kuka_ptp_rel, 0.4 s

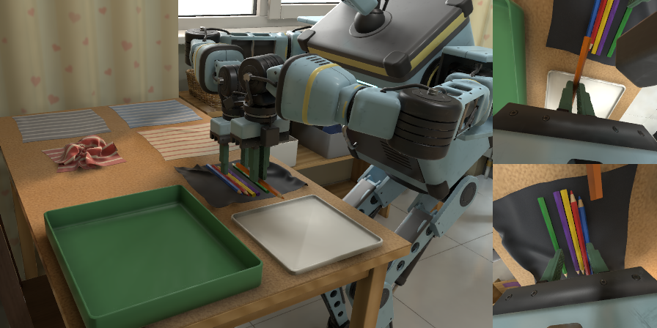R joints 125 25 -93 108 89 -87 -6, 468 -59 36, 0 2 -100, 100 -1 0, 43. L joints 127 27 -86 101 94 -95 -17, 506 96 88, -1 1 -100, -100 1 1, 10. Torso joints 281. Base. Camera 1028 847 506, -50 -77 -40, -85 53 5

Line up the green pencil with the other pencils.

R: PTP_REL {A1 -0.31, A2 -0.66, A3 0.16, A4 4.19, A5 -0.55, A6 -0.20, A7 4.17}
R: GRIP(37.1)
L: GRIP(7.4)
